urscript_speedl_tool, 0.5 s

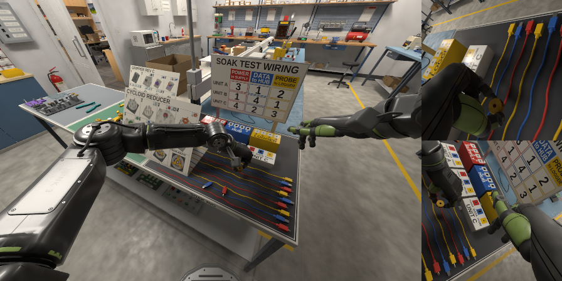R 268 271 257, 1 100 0, -21 0 98, 0, tips 56 104 74, 20 76 125, 4 133 118, -10 74 120, -40 123 85. L 120 469 362, 0 100 0, -93 0 -36, 11, tips 16 -29 124, 15 -64 126, 6 -45 63, -10 -42 56, -22 -42 51. Base. Head 0 41. Camera 1396, 0 66 75, 100 0 0

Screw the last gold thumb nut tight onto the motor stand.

speedl(in_tool([0.000, 0.000, 0.000, 0.00, 0.00, 0.00]), a=5) # right
rq_move(255) # right
set_thumb([0.000, 0.000, 0.000]) # right
set_index([0.000, 0.000, 0.000]) # right
set_middle([0.000, 0.000, 0.000]) # right
set_ring([0.000, 0.000, 0.000]) # right
set_little([0.000, 0.000, 0.000]) # right
speedl(in_tool([0.004, 0.061, -0.042, -0.01, 0.00, -0.19]), a=5) # left
rq_move(255) # left
set_thumb([0.000, 0.000, 0.000]) # left
set_index([0.000, 0.000, 0.000]) # left
set_middle([0.000, 0.000, 0.000]) # left
set_ring([0.000, 0.000, 0.000]) # left
set_little([0.000, 0.000, 0.000]) # left
set_base([0.000, 0.000, 0.000])
set_head([0.00, 0.00])
